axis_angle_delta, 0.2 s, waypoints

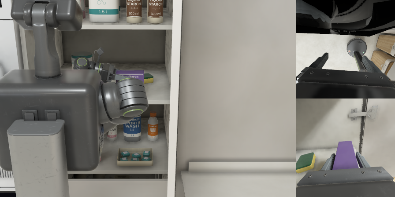R 559 -211 1326, 3 -97 -23, -100 -4 0, 65. L 311 321 1308, 0 0 -100, 0 -100 0, 110. Camera -954 -269 1788, 94 -2 -35, -1 -100 1

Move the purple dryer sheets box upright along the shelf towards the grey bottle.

right position: 0.0 0.0 0.0; gripper: 6.2
left rotation: 0.67 -0.75 0.03 0.1
